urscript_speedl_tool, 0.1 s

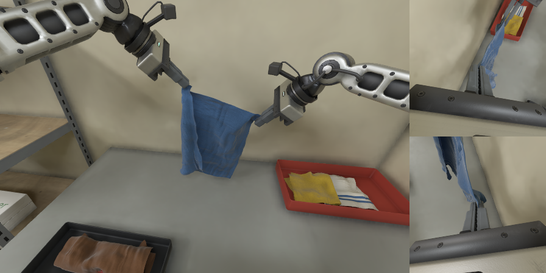R 162 231 461, -48 77 41, 27 -32 91, 2. L -56 119 473, 60 72 36, 10 37 -92, 2. Base. Head -6 32. Camera 512, 0 52 85, 100 0 0

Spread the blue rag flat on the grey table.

speedl(in_tool([-0.038, 0.040, -0.091, -0.04, -0.28, -0.10]), a=5) # right
rq_move(255) # right
speedl(in_tool([-0.002, -0.003, 0.067, 0.07, 0.05, 0.23]), a=5) # left
rq_move(255) # left
set_base([0.000, 0.000, 0.00])
set_head([0.00, 0.00])
